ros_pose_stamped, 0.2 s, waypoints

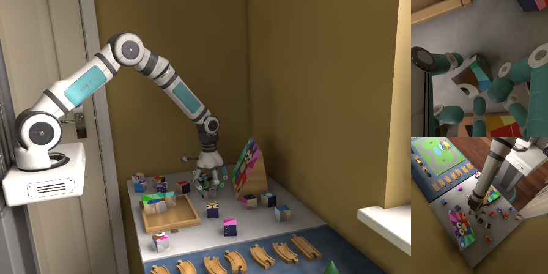R 614 158 41, 0 0 -100, 95 31 0, 51, tips 0 -47 146, 26 -8 108, 16 21 147, -16 21 147, -25 -8 108. Base. Camera 258 -1185 631, 24 93 -27, 96 -26 -6
pose: {position: {x: 0.6136, y: 0.1579, z: 0.0409}, orientation: {x: 0.587, y: 0.810, z: 0.000, w: 0.001}}
gripper: {position: 0.0508}
thumb: {thumb_x: 0.0000, thumb_y: -0.0472, thumb_z: 0.1465}
index: {index_x: 0.0259, index_y: -0.0082, index_z: 0.1083}
middle: {middle_x: 0.0156, middle_y: 0.0213, middle_z: 0.1468}
ring: {ring_x: -0.0158, ring_y: 0.0215, ring_z: 0.1465}
little: {little_x: -0.0254, little_y: -0.0082, little_z: 0.1083}
base: {forward: 0.0000, left: 0.0000, turn_left: 0.000}

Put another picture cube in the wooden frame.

pose: {position: {x: 0.6134, y: 0.1577, z: 0.0413}, orientation: {x: 0.587, y: 0.810, z: 0.001, w: -0.001}}
gripper: {position: 0.0345}
thumb: {thumb_x: 0.0000, thumb_y: -0.0301, thumb_z: 0.1468}
index: {index_x: 0.0259, index_y: -0.0084, index_z: 0.1092}
middle: {middle_x: 0.0136, middle_y: 0.0183, middle_z: 0.1468}
ring: {ring_x: -0.0128, ring_y: 0.0185, ring_z: 0.1465}
little: {little_x: -0.0255, little_y: -0.0082, little_z: 0.1082}
base: {forward: -0.0004, left: -0.0007, turn_left: 0.000}
